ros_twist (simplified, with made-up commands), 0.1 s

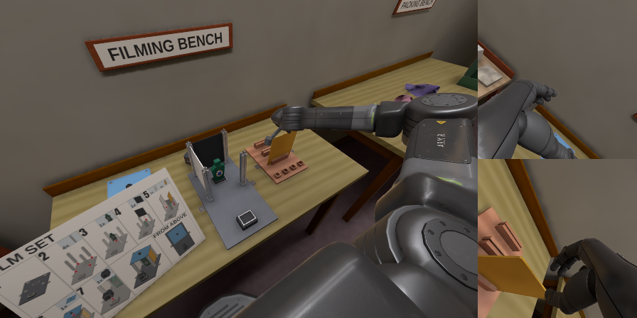R 505 -540 217, 8 -61 -79, 100 0 9, 28, tips 14 26 124, 24 68 125, 6 68 125, -10 40 66, -22 39 60. L 454 385 495, 59 -73 -34, -74 -66 12, 96, tips 15 12 123, 21 -106 124, 4 -106 125, -13 -107 122, -28 -104 102. Base. Head -31 46. Camera 60 -42 694, 59 -36 -72, -52 -85 0

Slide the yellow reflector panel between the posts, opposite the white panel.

right_twist: {linear: {x: -0.007, y: -0.008, z: -0.076}, angular: {x: -0.04, y: 0.02, z: 0.00}}
right_gripper: {position: 0.018}
right_thumb: {thumb_x: 0.000, thumb_y: 0.000, thumb_z: 0.000}
right_index: {index_x: 0.000, index_y: 0.000, index_z: 0.000}
right_middle: {middle_x: 0.000, middle_y: 0.000, middle_z: 0.000}
right_ring: {ring_x: 0.000, ring_y: 0.000, ring_z: 0.000}
right_little: {little_x: 0.000, little_y: 0.000, little_z: 0.000}
left_twist: {linear: {x: -0.004, y: 0.001, z: 0.001}, angular: {x: 0.00, y: 0.00, z: 0.00}}
left_gripper: {position: 0.096}
left_thumb: {thumb_x: 0.000, thumb_y: 0.000, thumb_z: 0.000}
left_index: {index_x: 0.000, index_y: 0.000, index_z: 0.000}
left_middle: {middle_x: 0.000, middle_y: 0.000, middle_z: 0.000}
left_ring: {ring_x: 0.000, ring_y: 0.000, ring_z: 0.000}
left_little: {little_x: 0.000, little_y: 0.000, little_z: 0.000}
cmd_vel: {linear: {x: 0.000, y: 0.000}, angular: {z: 0.00}}
head: {pan: 0.00, tilt: 0.00}
